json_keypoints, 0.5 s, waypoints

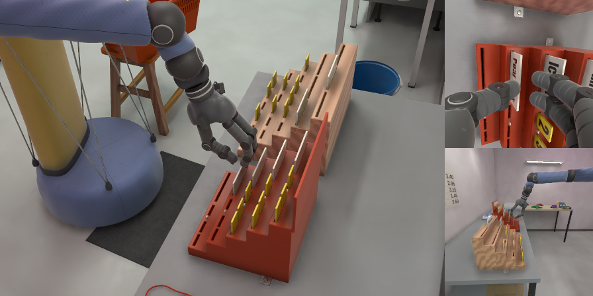R 759 -727 137, 39 -6 -92, 91 -17 39, 13, tips 0 -10 175, 15 26 179, -15 26 179. Base. Camera 938 -1644 1054, -16 71 -69, 98 18 -4
{"arm": {"points": [713.2, -719.8, 247.9, 744.4, -724.5, 131.0, 774.4, -730.0, 143.9], "thumb": [0.0, -9.5, 175.4], "index": [15.2, 26.1, 178.5], "middle": [-15.2, 26.2, 178.5]}, "base": [0.0, 0.0, 0.000]}

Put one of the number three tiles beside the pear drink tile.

{"arm": {"points": [783.7, -535.8, 289.5, 814.1, -540.9, 172.4, 844.1, -546.3, 185.1], "thumb": [0.0, -10.2, 175.8], "index": [15.2, 26.2, 178.5], "middle": [-15.2, 26.3, 178.5]}}
